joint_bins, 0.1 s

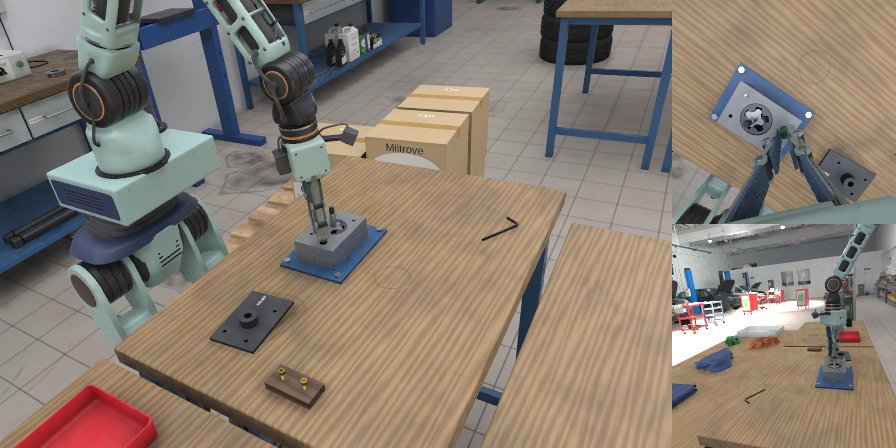R joints -7 24 0 123 5 30 -46, 433 62 970, 4 5 -100, 75 -66 0, 13. Torso joints 437. Base. Camera 928 -589 1477, -49 69 -53, 85 52 -11

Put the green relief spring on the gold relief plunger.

128 129 128 128 128 127 128 16 128 128 128 128
